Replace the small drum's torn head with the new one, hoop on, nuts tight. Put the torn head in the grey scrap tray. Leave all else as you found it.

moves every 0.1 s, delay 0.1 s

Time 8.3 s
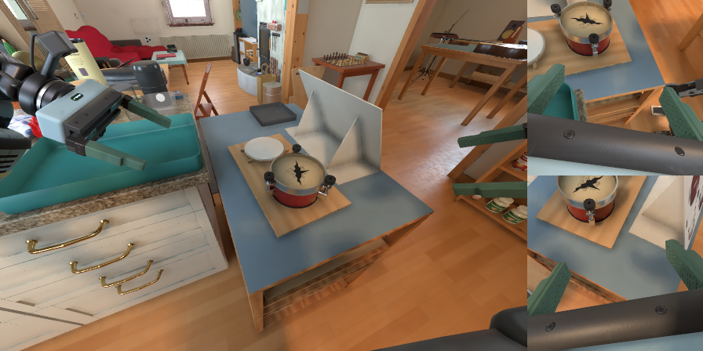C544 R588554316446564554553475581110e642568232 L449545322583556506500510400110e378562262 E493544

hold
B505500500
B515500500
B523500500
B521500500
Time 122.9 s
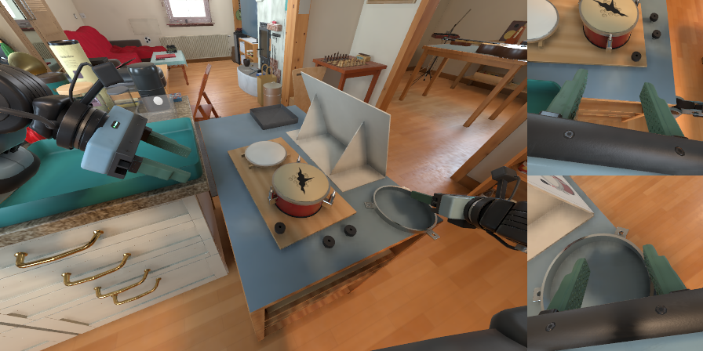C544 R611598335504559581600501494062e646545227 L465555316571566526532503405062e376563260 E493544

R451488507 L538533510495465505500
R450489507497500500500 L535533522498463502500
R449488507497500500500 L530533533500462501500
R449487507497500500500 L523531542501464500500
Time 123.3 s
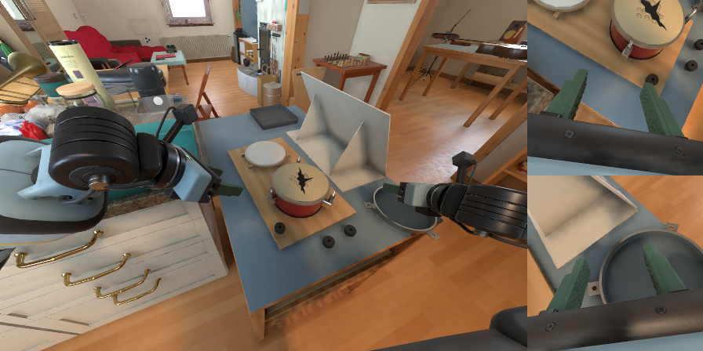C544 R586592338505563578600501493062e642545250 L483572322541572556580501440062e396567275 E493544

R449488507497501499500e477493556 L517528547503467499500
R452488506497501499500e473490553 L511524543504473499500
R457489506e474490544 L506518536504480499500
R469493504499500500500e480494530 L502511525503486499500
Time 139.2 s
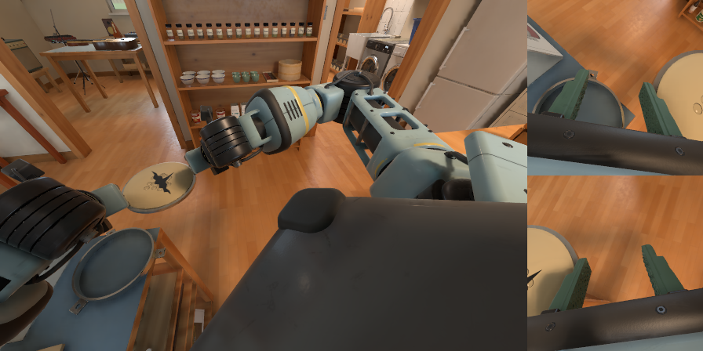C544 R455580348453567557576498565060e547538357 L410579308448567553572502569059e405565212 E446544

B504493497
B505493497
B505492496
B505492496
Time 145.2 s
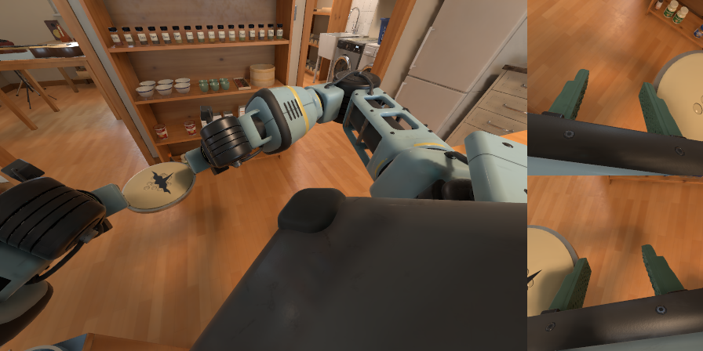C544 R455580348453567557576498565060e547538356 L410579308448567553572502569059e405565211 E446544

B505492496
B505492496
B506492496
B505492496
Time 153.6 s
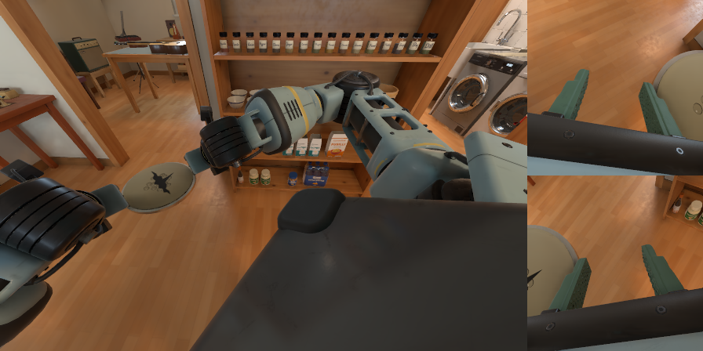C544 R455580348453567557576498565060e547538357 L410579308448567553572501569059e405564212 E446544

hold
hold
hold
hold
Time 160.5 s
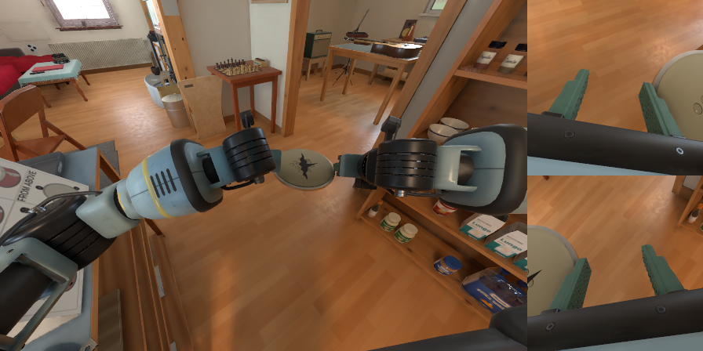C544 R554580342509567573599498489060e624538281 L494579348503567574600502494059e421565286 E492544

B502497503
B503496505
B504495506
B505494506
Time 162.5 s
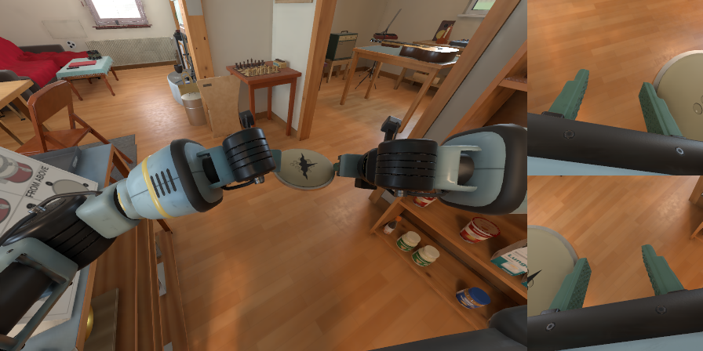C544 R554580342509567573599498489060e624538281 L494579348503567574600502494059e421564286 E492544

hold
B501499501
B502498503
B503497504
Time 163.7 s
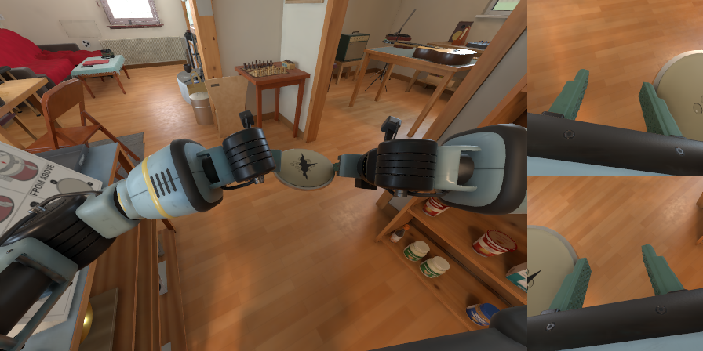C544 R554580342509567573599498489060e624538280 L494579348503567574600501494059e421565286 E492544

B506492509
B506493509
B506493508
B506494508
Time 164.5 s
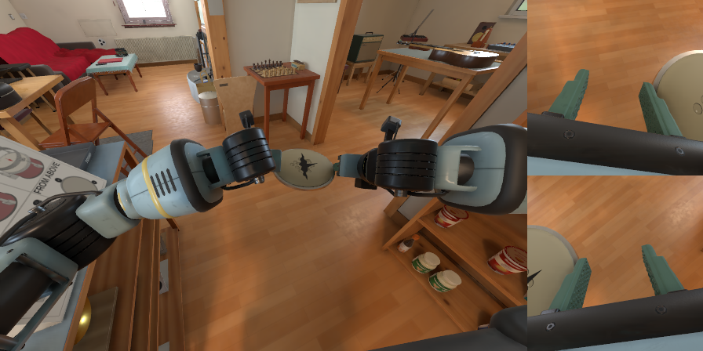C544 R554580342509567573599498489060e624538281 L494579348503567574600501494059e421564286 E492544

hold
B501500501
B501500501
B501498502
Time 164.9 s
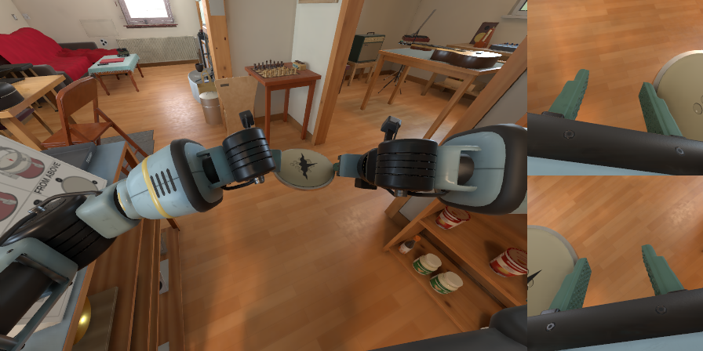C544 R554580342509567574599498489060e624538281 L494579348503567574600502494059e421565286 E492544

B502497504
B504496505
B505495506
B505494507
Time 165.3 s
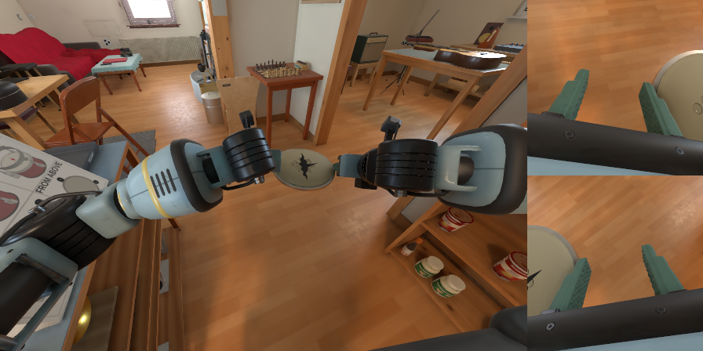C544 R554580342509567574599498489060e624538281 L494579348503567574600502494059e421565286 E492544

B505493508
B506493508
B506493509
B507493509
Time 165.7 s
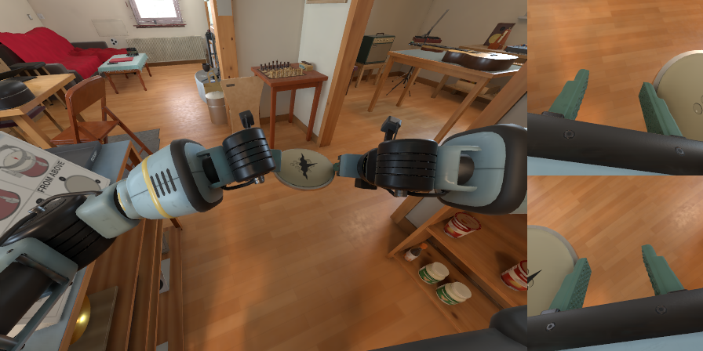C544 R554580342509567574599498489060e623538280 L494579348503567574600502494059e421565286 E492544

B507492509
B506492509
B506493509
B506493508
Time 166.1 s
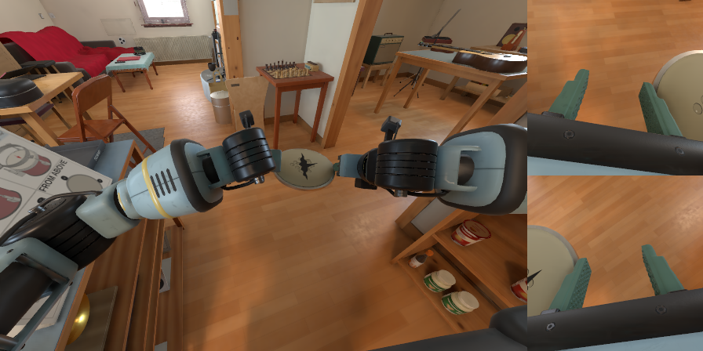C544 R554580342509567573599498489060e623538280 L494579348503567574600502494059e421564286 E492544

B505494507
B505495507
B504496506
B503496504
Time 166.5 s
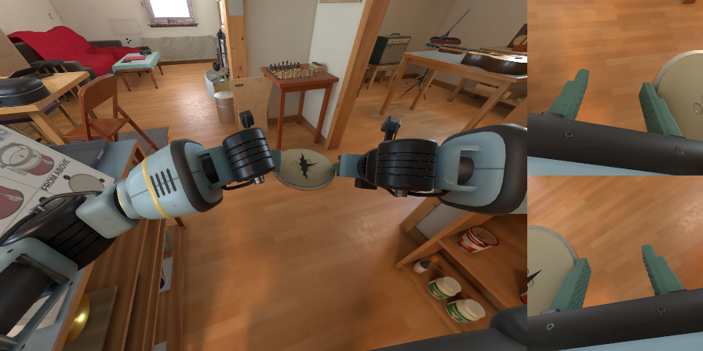C544 R554580342509567573599498489060e624538280 L494579348503567574600502494059e421565286 E492544

B502497503
hold
hold
B501499501
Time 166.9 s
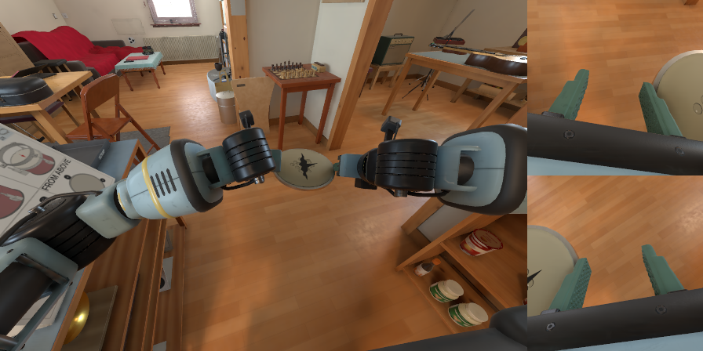C544 R554580342509567573599498489060e624538281 L494579348503567574600502494059e421564286 E492544

B502498502
B503497504
B503496505
B504495506
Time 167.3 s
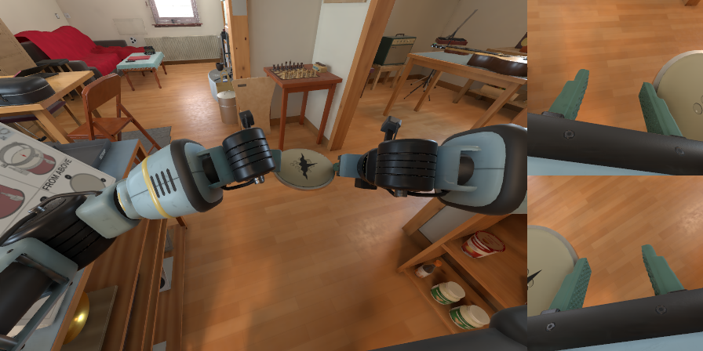C544 R554580342509567573599498489060e624538280 L494579348503567574600502494059e421564286 E492544

B505494507
B506494508
B506493508
B506493508
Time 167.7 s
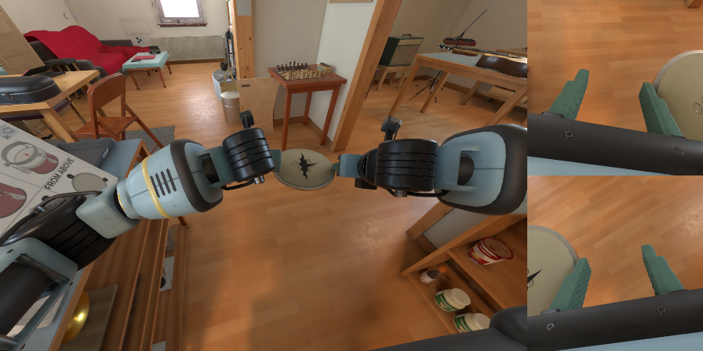C544 R554580342509567573599498489060e624538280 L494579348503567574600502494059e421564285 E492544

B506493509
B507492510
B507492510
B507492509
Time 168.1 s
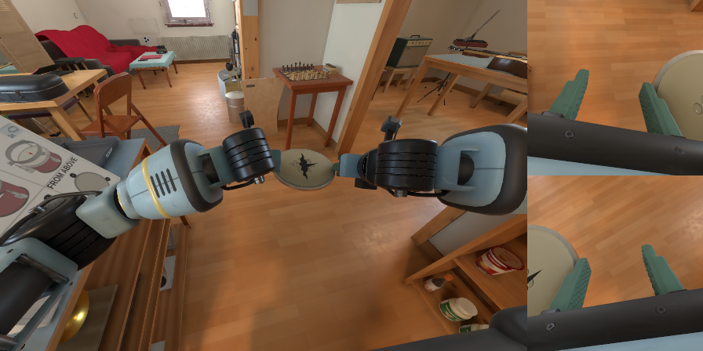C544 R554580342509567573599498489060e624538280 L494579348503567574600501494059e421565286 E492544

B506493508
B505494508
B505494508
B505494507
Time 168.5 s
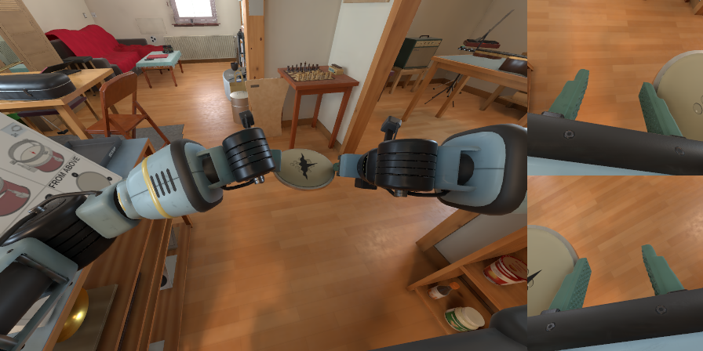C544 R554580342509567573599498489060e624538280 L494579348503567574600502494059e421564286 E492544

B504495505
B503496504
B503497503
B502499502
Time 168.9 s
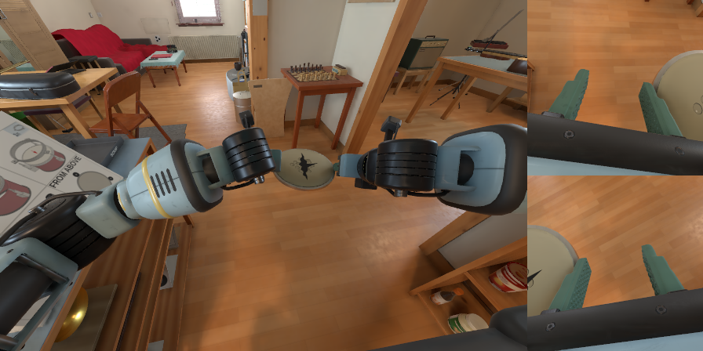C544 R554580342509567573599498489060e624538281 L494579348503567574600502494059e421564286 E492544

hold
B500499501
B501498502
B502497504
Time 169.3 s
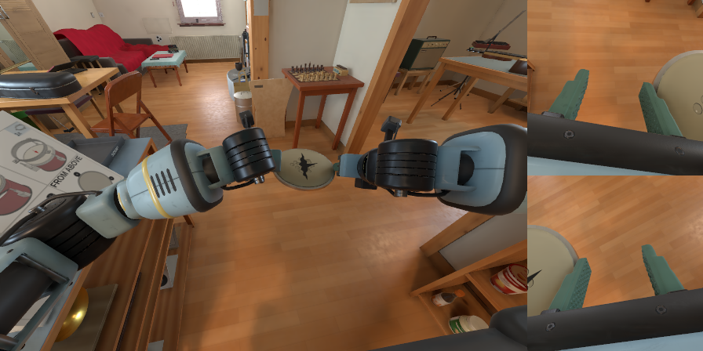C544 R554580342509567574599498489060e624538281 L494579348503567574600502494059e421565286 E492544

B503496505
B504495506
B505495506
B506494507
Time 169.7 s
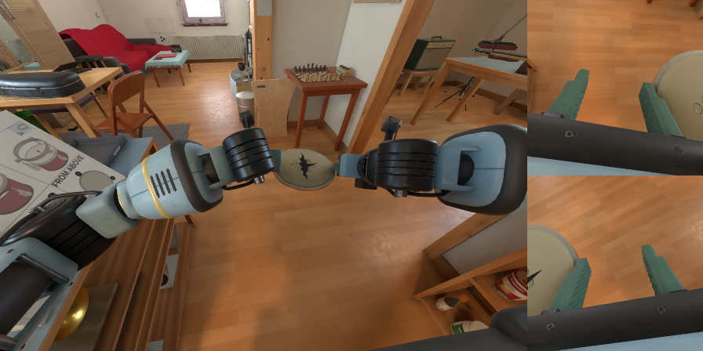C544 R554580342509567574599498489060e624538280 L494579348503567574600502494059e421565286 E492544

B506493508
B506493509
B507492509
B507492509
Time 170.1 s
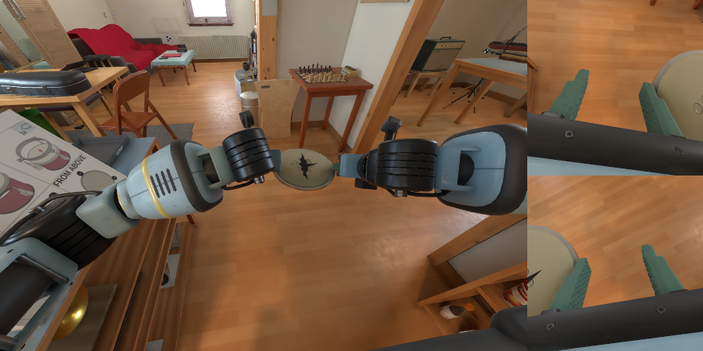C544 R554580342509567574599498489060e624538281 L494579348503567574600501494059e421565286 E492544

B506493509
B506493509
B506493509
B506494508
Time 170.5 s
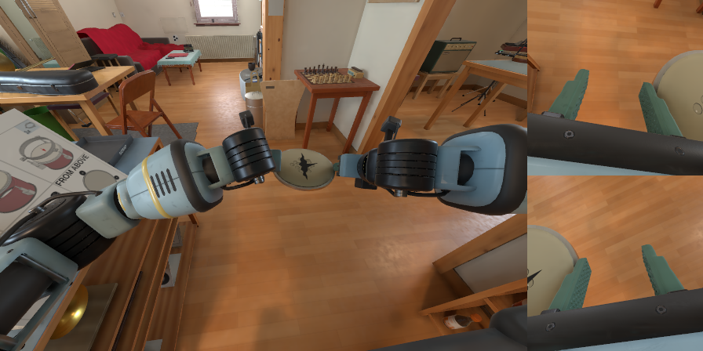C544 R554580342509567573599498489060e624538280 L494579348503567574600501494059e421565286 E492544

B505494507
B504495505
B503496504
B502498503
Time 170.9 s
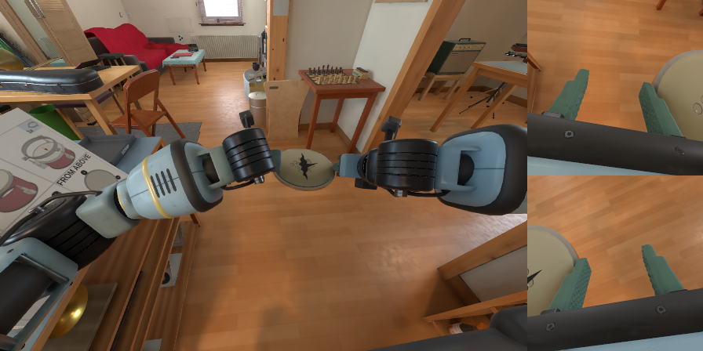C544 R554580342509567573599498489060e623538281 L494579348503567574600502494059e421564286 E492544

B501499502
hold
B501499501
B502498503
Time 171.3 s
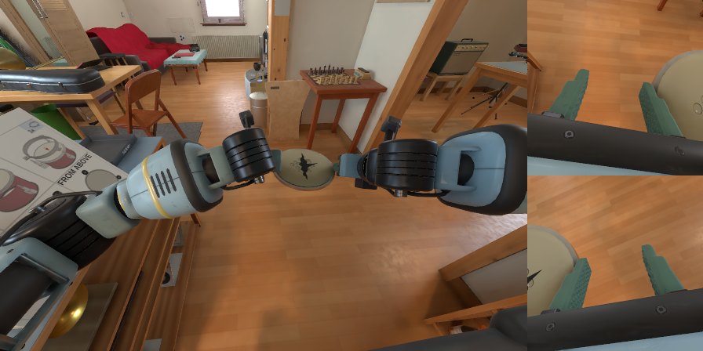C544 R554580342509567573599498489060e624538281 L494579348503567574600502494059e421565286 E492544

B503497504
B503496505
B504495506
B505494507
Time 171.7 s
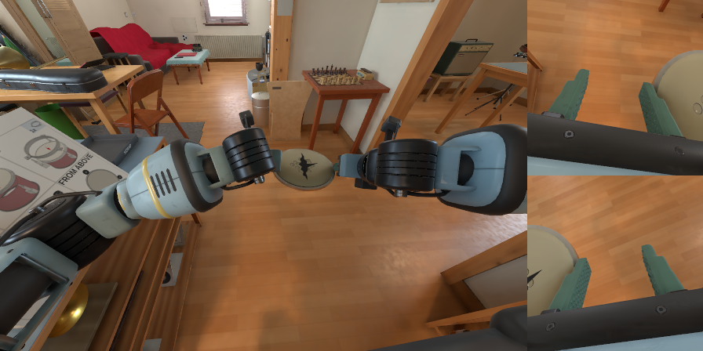C544 R554580342509567573599498489060e624538280 L494579348503567574600501494059e421564286 E492544

B506493508
B506493508
B506493509
B506492509
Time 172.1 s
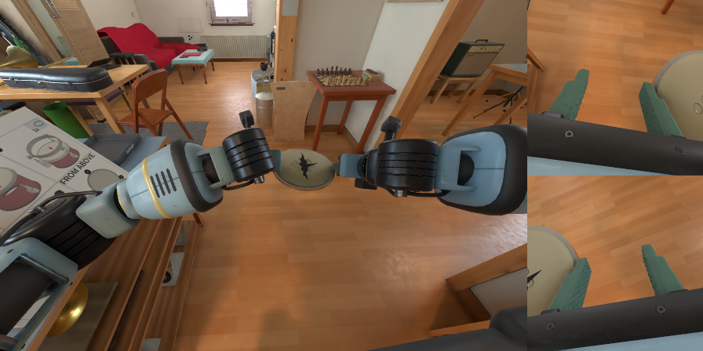C544 R554580342509567573599498489060e624538280 L494579348503567574600502494059e421564285 E492544

B507492509
B507493509
B506493509
B505493508
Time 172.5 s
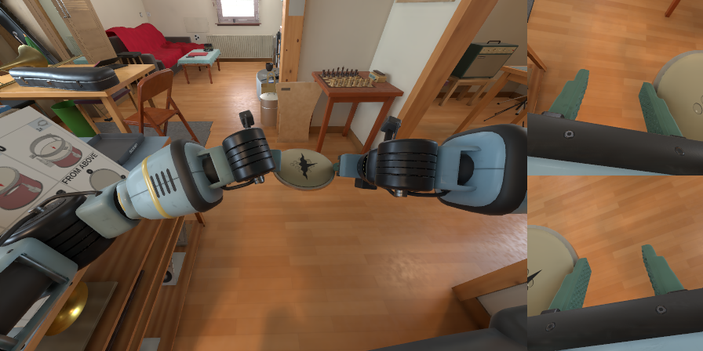C544 R554580342509567573599498489060e624538281 L494579348503567574600501494059e421564285 E492544

B505494507
B505495506
B504496506
B503497505
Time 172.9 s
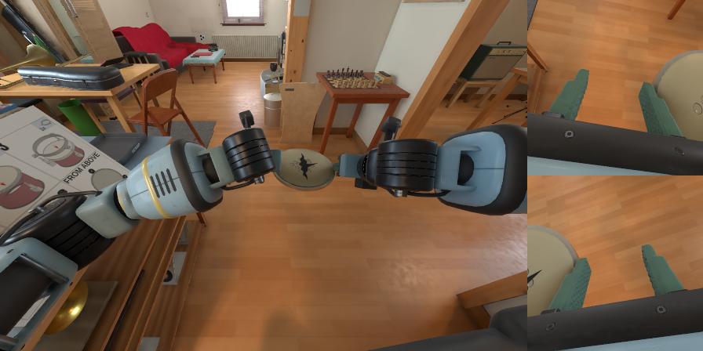C544 R554580342509567573599498489060e624538280 L494579348503567574600502494059e421564286 E492544

B502497503
hold
hold
B501500501
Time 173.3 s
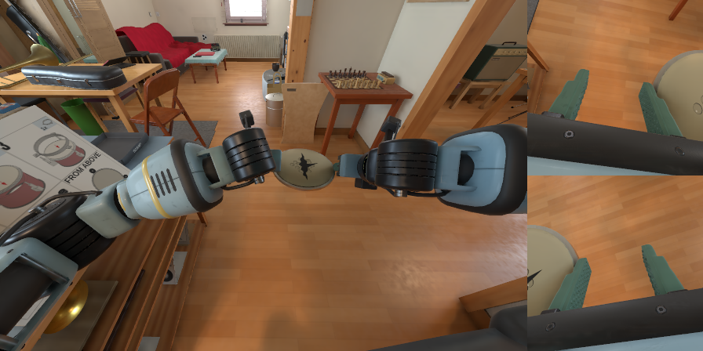C544 R554580342509567573599498489060e623538281 L494579348503567574600502494059e421564286 E492544

B502498502
B503497504
B503496505
B504495506
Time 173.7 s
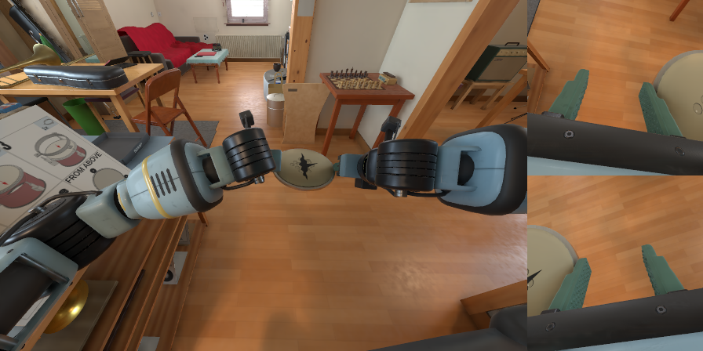C544 R554580342509567573599498489060e624538281 L494579348503567574600502494059e421564286 E492544

B505494506
B505494507
B506494508
B506493509
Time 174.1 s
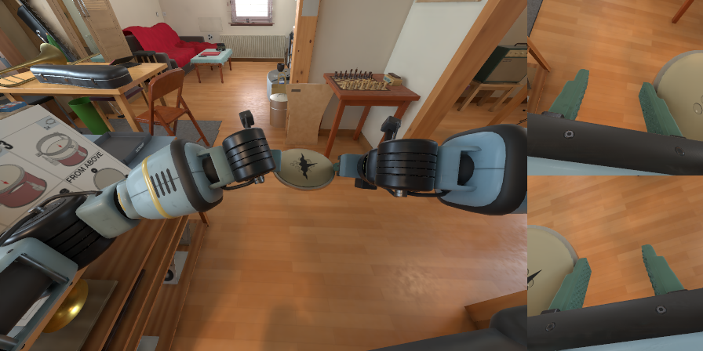C544 R554580342509567573599498489060e624538280 L494579348503567574600502494059e421564286 E492544

B506492509
B507492509
B507493509
B507493510
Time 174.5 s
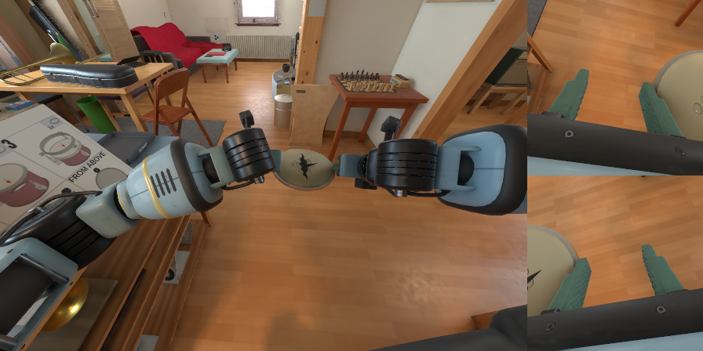C544 R554580342509567573599498489060e623538280 L494579348503567574600502494059e421565286 E492544

B506492509
B506492509
B506493508
B505494508
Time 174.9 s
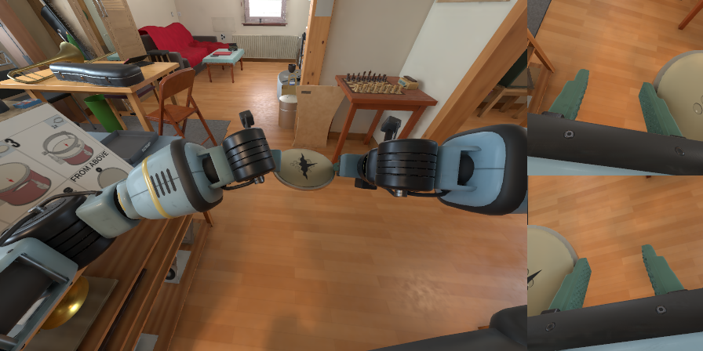C544 R554580342509567573599498489060e623538280 L494579348503567574600502494059e421565286 E492544

B505495507
B504495506
B504496505
B503497504
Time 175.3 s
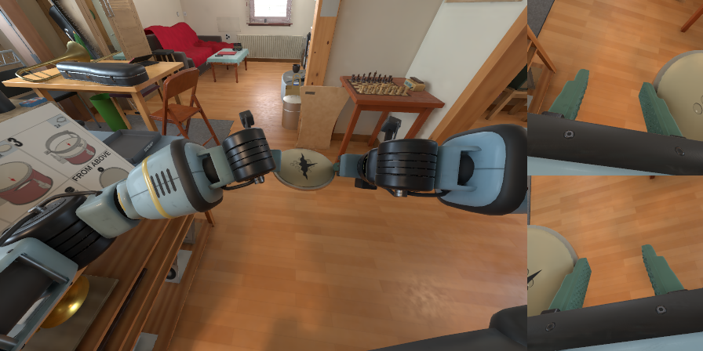C544 R554580342509567573599498489060e624538280 L494579348503567574600502494059e421564286 E492544

B502498502
B501499501
hold
hold
hold
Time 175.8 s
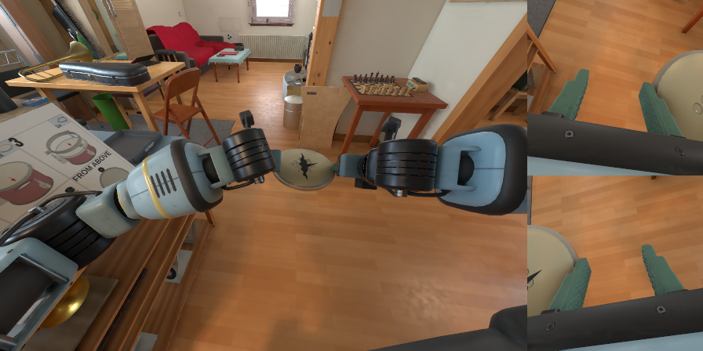C544 R554580342509567573599498489060e624538281 L494579348503567574600502494059e421564286 E492544

B500499501
B501498502
hold
B501499501
B502499502
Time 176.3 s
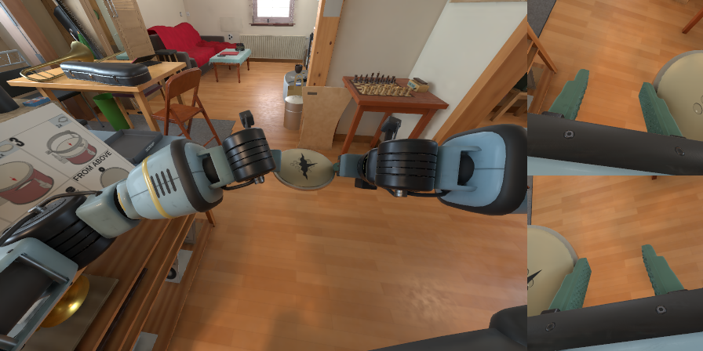C544 R554580342509567573599498489060e624538281 L494579348503567574600502494059e421564286 E492544

B502498503
B502498503
B502497502
B502497503
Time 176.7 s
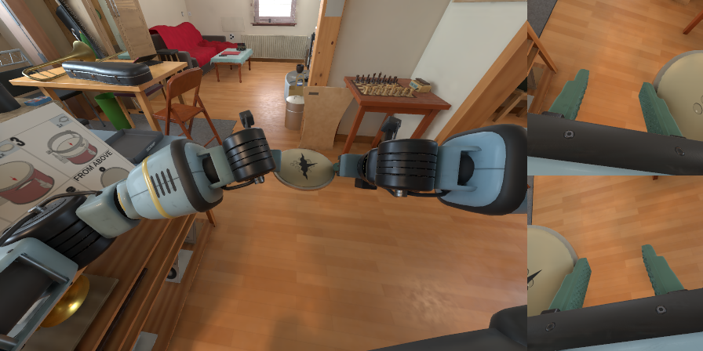C544 R554580342509567573599498489060e624538281 L494579348503567574600502494059e421564286 E492544

B502497503
B502497504
B503497504
B503497504
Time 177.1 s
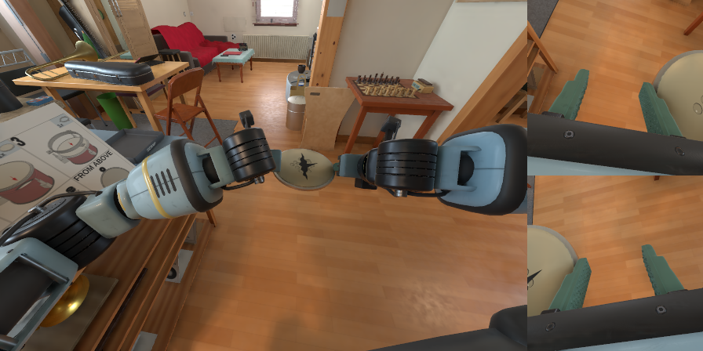C544 R554580342509567573599498489060e624538281 L494579348503567574600502494059e421564286 E492544

B503497504
B503496505
B504496505
B504496505
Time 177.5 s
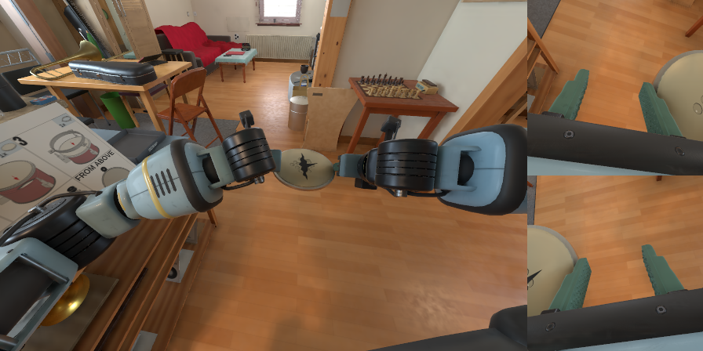C544 R554580342509567573599498489060e624538281 L494579348503567574600501494059e421565286 E492544

B504495505
B504495506
B504495506
B504495506
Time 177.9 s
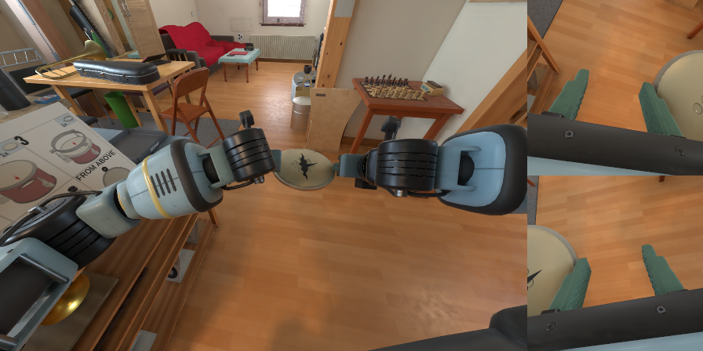C544 R554580342509567573599498489060e624538281 L494579348503567574600502494059e421565286 E492544

B505495507
B505494507
B505494507
B505494507
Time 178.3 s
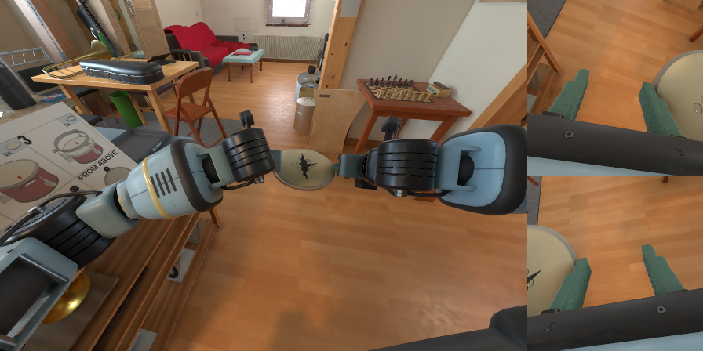C544 R554580342509567573599498489060e624538281 L494579348503567574600501494059e421564286 E492544

B505494508
B506494508
B506493508
B506493508
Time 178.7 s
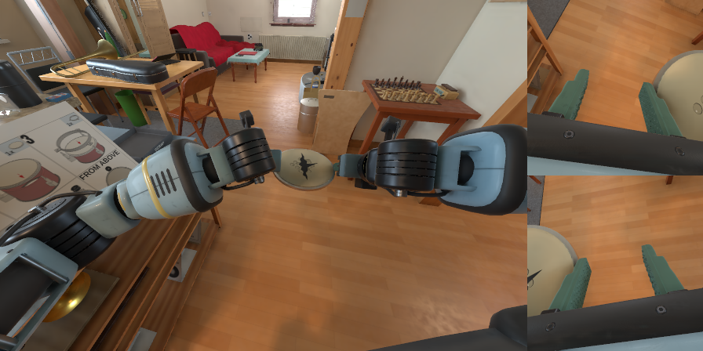C544 R554580342509567573599498489060e624538282 L494579348503567574600501494059e421565286 E492544

B506493508
B506493509
B506493509
B507492509
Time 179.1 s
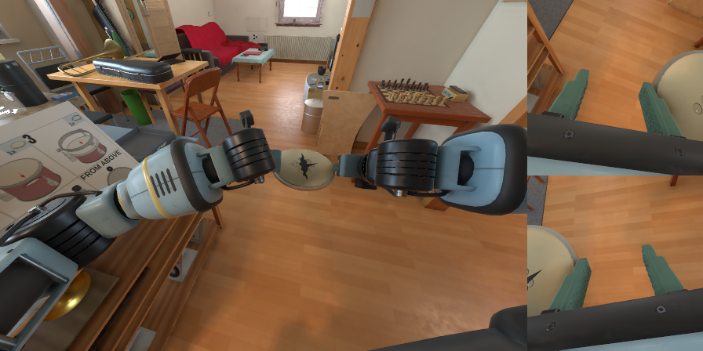C544 R554580342509567573599498489060e624538281 L494579348503567574600502494059e421565286 E492544

B507492509
B507492510
B507492510
B507492510
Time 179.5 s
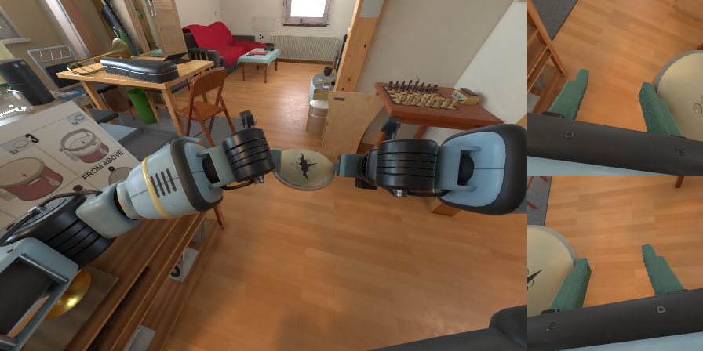C544 R554580342509567573599498489060e624538281 L494579348503567574600502494059e421564286 E492544

B507491510
B508491511
B508491511
B508491511
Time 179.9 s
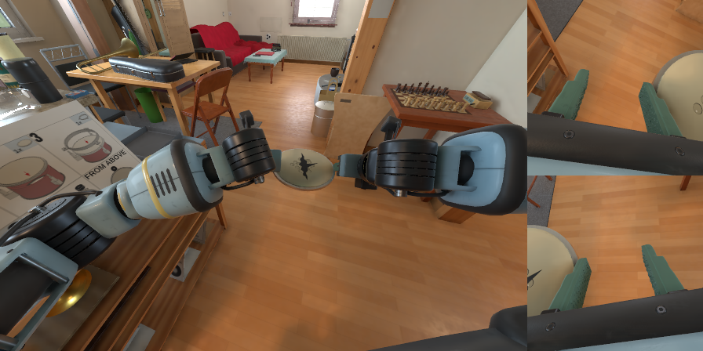C544 R554580342509567573599498489060e624538282 L494579348503567574600502494059e421565286 E492544

B508491511
B508491511
B508490512
B508490512
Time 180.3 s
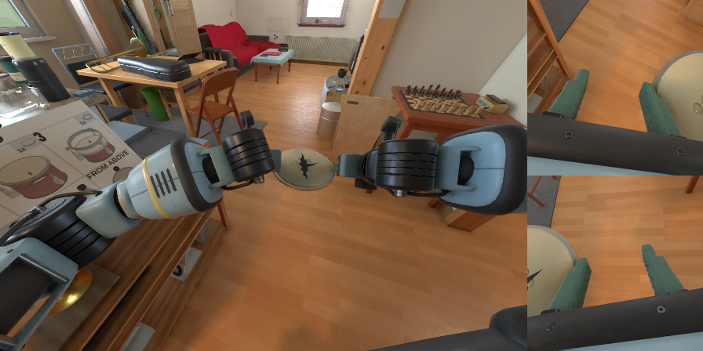C544 R554580342509567573599498489060e624538282 L494579348503567574600501494059e421564286 E492544

B509490512
B509490512
B509490513
B509490513
